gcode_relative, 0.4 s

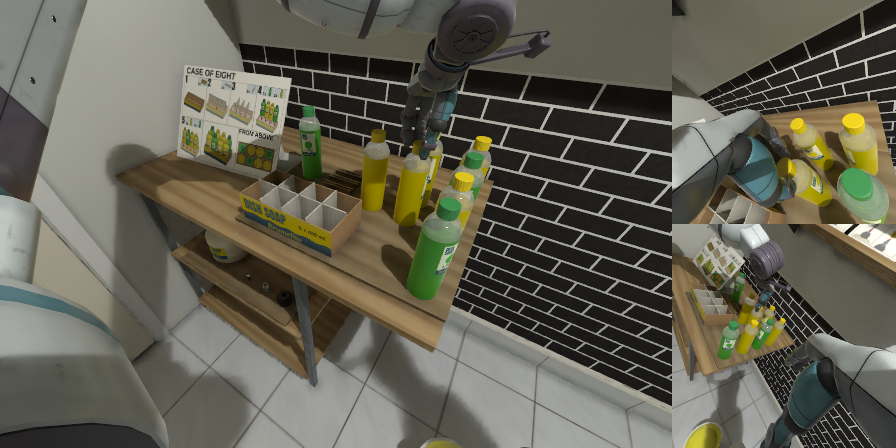R 576 -158 343, 0 0 -100, 77 64 0, 119, tips 21 -14 152, 30 130 154, 6 130 155. L 756 263 214, 0 1 -100, -69 -72 -1, 34, tips 21 -31 153, 30 -85 154, 6 -86 154. Base. Camera 244 55 451, 58 49 -65, 65 -76 0

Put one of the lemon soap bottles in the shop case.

T2 G91 G1 X0.0 Y0.0 Z0.0 A0.0 B0.0 C0.0 S23.8
T2 M100 (thumb) 0.3 -4.0 0.0
T2 M100 (index) 0.0 2.6 0.1
T2 M100 (middle) 0.1 7.1 0.0
